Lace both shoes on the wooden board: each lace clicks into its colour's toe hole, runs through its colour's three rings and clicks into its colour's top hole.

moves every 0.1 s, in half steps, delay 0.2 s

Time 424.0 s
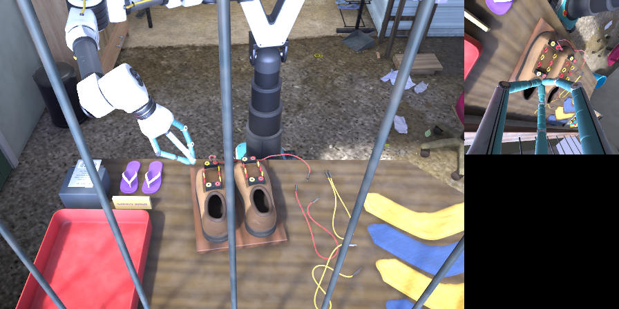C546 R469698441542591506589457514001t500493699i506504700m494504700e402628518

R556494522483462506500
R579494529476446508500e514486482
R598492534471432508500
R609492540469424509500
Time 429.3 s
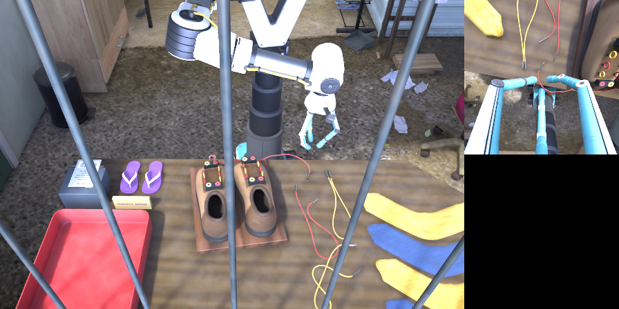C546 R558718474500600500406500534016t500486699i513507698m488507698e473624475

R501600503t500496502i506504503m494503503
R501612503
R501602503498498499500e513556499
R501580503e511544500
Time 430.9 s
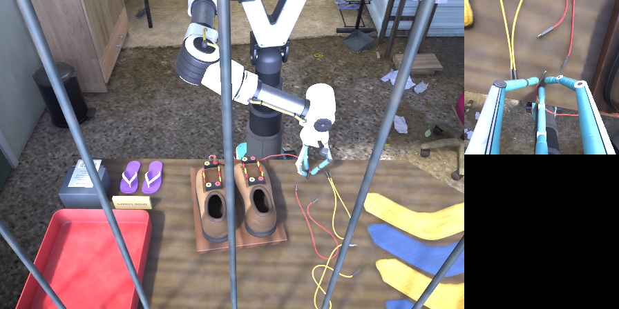C546 R559751474500600500406500534016t500486699i512507700m487507700e478642474

hold
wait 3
Rt500505500i496497500m504497500
hold
Rt500505500i495497500m504497500
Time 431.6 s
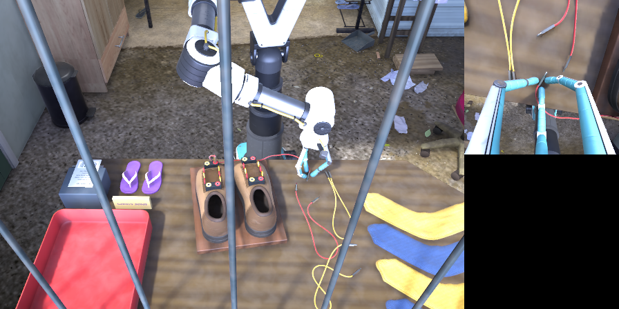C546 R559752474500600500406500534016t500486700i512507700m487507700e478643474

Rt500501500i495497500m501500500
Ri495497500
Ri495497500
Ri495496500
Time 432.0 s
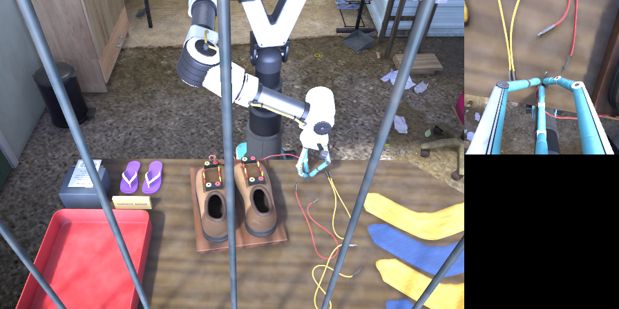C546 R559752474500600500406500534008t500490700i507505700m490506700e478643474

Rt500506498i494495497m507496498
Rt500509497i491494495m510494496
hold
hold
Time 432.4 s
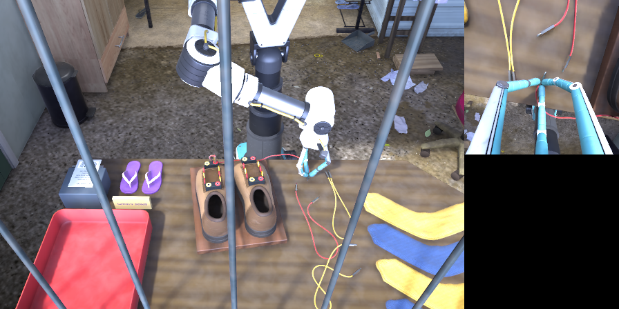C546 R559752474500600500406500534002t500491699i504504699m494505699e478643474

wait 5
R501494503
R501482503
R501468503
R502454501
R501458503
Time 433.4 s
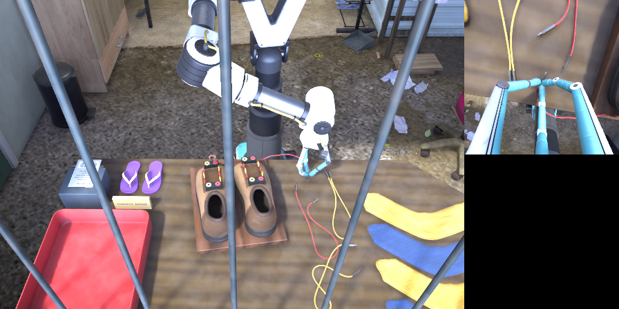C546 R559751474500600500406500534001t500491699i504504699m494504699e478642474

R501472503
hold
hold
hold
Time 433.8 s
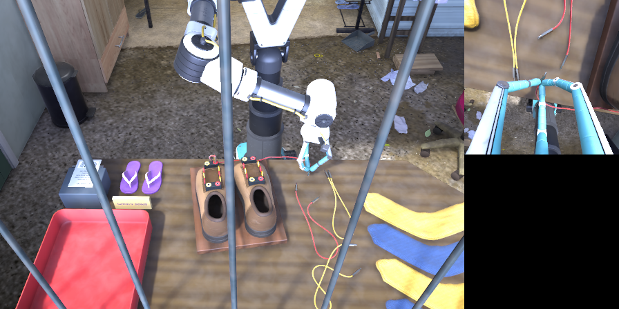C546 R559745474500600500406500534001t500491699i504504699m494504699e477639474

hold
R501476503
R499450502
R497410501500502500500
R493382502500504500500
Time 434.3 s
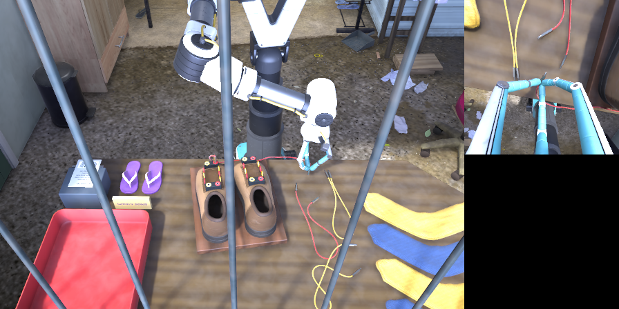C546 R559744474500600500406500534001t500491699i504504699m494504699e476637474

R489362500500506500500e467420507
R489354502
R489350502502506501500
R488350504502506501500
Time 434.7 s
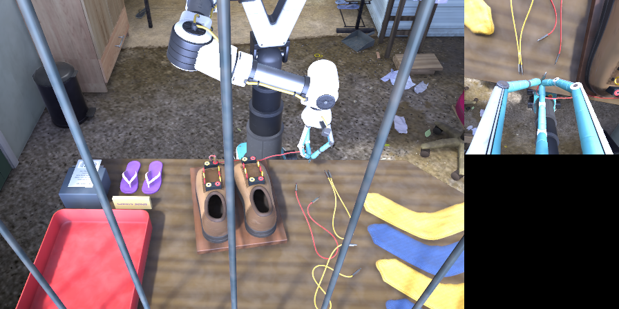C546 R557724474500600500407500536001t500491699i504504699m494504699e471625475

R487352501
R484352502500506500500
R479354505
R472356506499506502500e466430527
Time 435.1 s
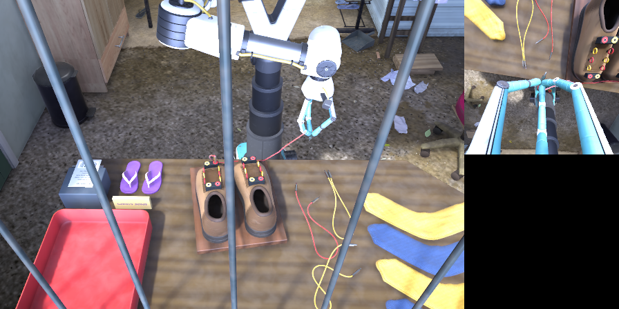C546 R555700474501600500408500539001t500491699i504504699m494504699e466613477

R460362508e460434532
R449368510501506503500e449438536
R435374513502506501500
R423380515
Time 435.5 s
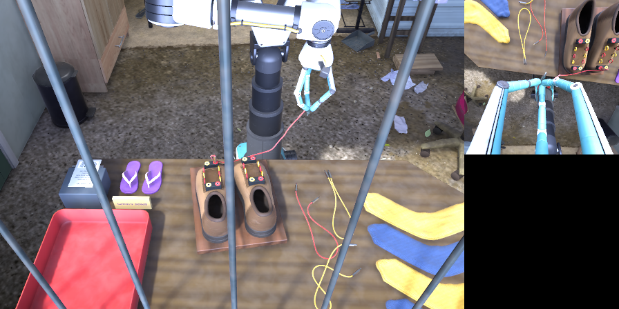C546 R549676474500600499409500541001t500491699i504504699m494504699e459601482

R416384519500504500500
R410388523499506502500
R404392527
R400396530501506503500
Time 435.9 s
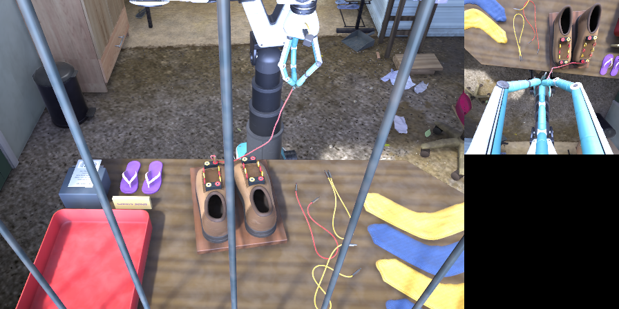C546 R536656476501600500410501544001t500491699i504504699m494504699e447594490

R399402534502506501500
R397406539500506500500e417488564
R395414543498504495500e410496572
R399422545495504490500
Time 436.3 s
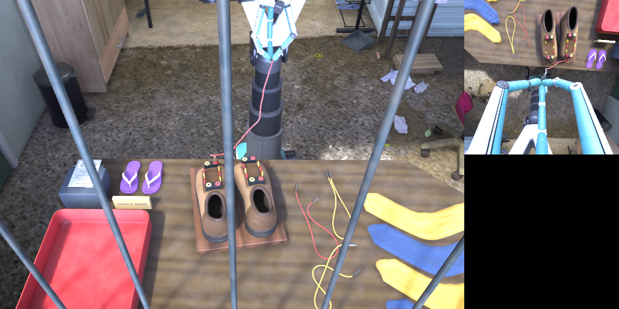C546 R519639481501600500412501547001t500491699i504504699m494504699e433591499

R418440539494504487500
R442458527494502487500
R470476516
hold
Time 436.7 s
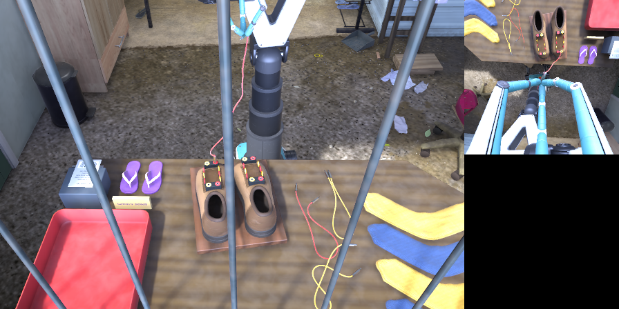C546 R503627487507600497413508549001t500491699i504504699m494504699e420593510

hold
hold
hold
hold
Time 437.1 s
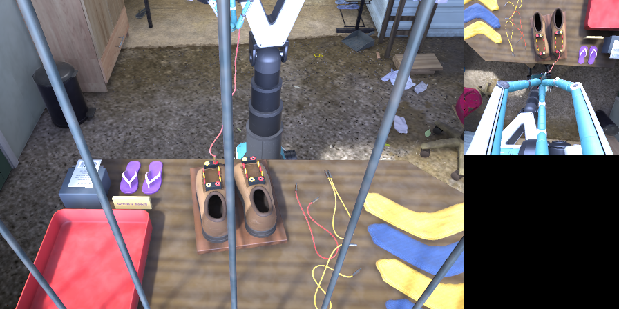C546 R500625488509599496414510549001t500491699i504504699m494504699e418593511

hold
hold
hold
hold
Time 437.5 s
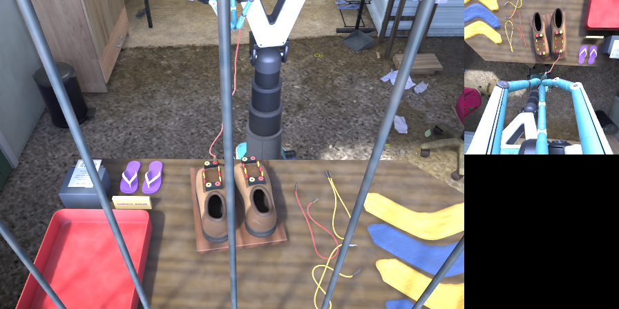C546 R500625488509599496414510549001t500491699i504504699m494504699e418593511

hold
hold
hold
hold
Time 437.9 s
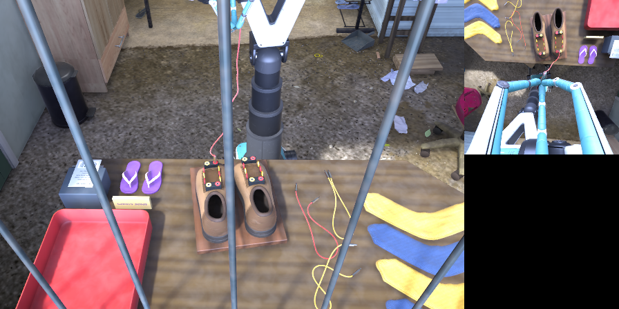C546 R500625488509599496414510549001t500491699i504504699m494504699e418593511

R500512504500502500500
R498530506
R495564509501502503500
R491594512501502503500
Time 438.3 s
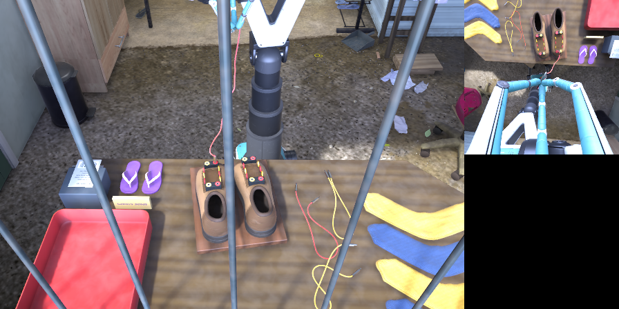C546 R500626488509599496414510550001t500491699i504504699m494504699e417594511

R489618513502504505500e460554515
R486632514502504505500e459558518
R485638516502504505500e459562518
R485640518502504505500e463562518
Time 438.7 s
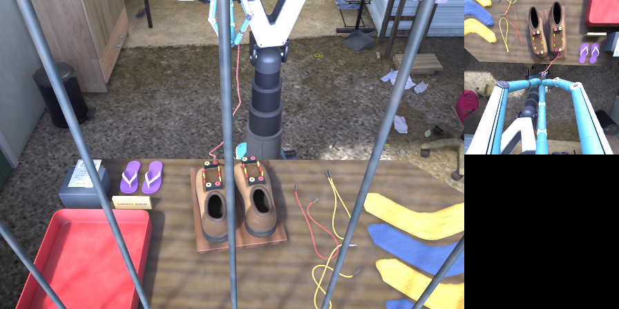C546 R498642489507600497415508551001t500491699i504504699m494504699e412602513

R485640516502504505500e468560516
R485638516502504505500e471560514
R485638516502504505500e473556515
R486638514502504505500
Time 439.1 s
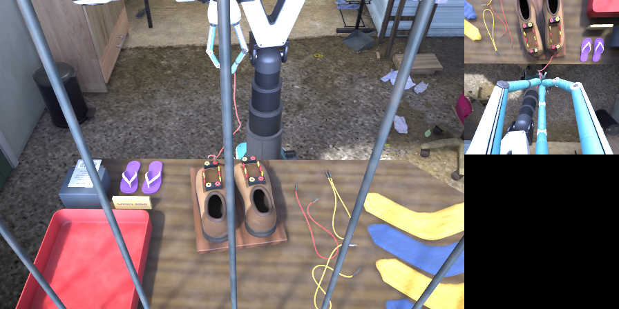C546 R495666491504600498416504553001t500491699i504504699m494504699e408611514

R487636506502506505500
R490628494501506503500
R494618472501508503500
R500606451499512502500
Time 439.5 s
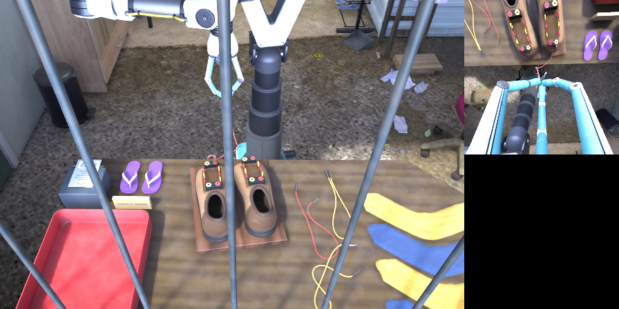C546 R492690493501600500417501556001t500491699i504504699m494504699e406620514

R502592434501516498500e508530484
R500580427502520494500
R490558427508530486500
R480538434512538479500
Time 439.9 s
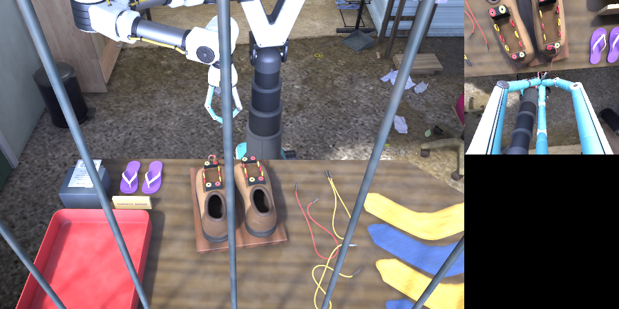C546 R492708484501600501421500562001t500491699i504504699m494504699e408626510

R473522438518544475500
R469516443522548472500
R469516447520546476500
R469520454517540479500
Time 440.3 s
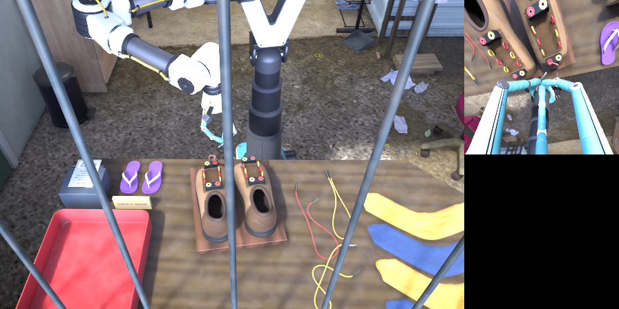C546 R489715473513599508436502577001t500491699i504504699m494504699e405631514

R471526463511534487500
R470532471505528491500
R476532480501522496500
R479528488500516500500
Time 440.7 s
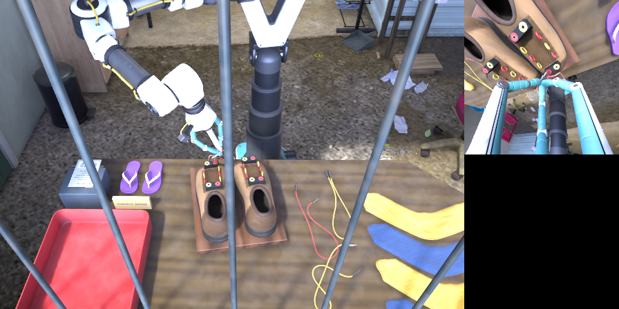C546 R485718466527595514456499590001t500491699i504504699m494504699e403634517

hold
R496506499
hold
hold
